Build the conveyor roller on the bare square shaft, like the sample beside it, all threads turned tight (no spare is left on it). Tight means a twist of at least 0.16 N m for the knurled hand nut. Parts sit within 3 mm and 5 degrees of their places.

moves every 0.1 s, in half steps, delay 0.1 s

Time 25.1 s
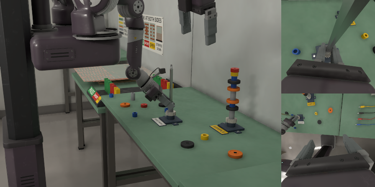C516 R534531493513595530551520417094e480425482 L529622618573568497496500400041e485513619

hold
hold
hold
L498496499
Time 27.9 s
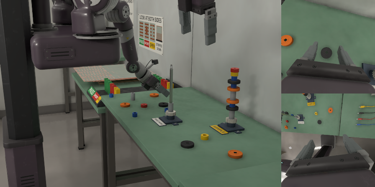C516 R534531493513595530551520416094e481425482 L524624672567568529540500408066e470522632

L501554498
L499544497
L497528497500498500500
hold
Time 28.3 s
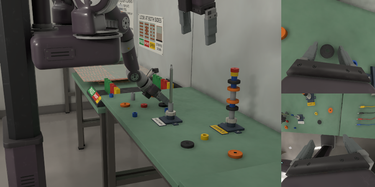C516 R534531494513595530551520417094e480425482 L524633672566568531543500409066e469531630

L498502499
hold
L499498497500500500460
L499498497500500500460
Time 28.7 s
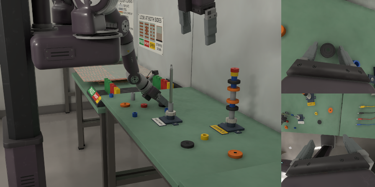C516 R534531493513595530551520417094e481425482 L524635672566568531543500410066e469533629

L498498499500500500460
L498498499501500498490
L501498498503500499490
L499498497502500501490
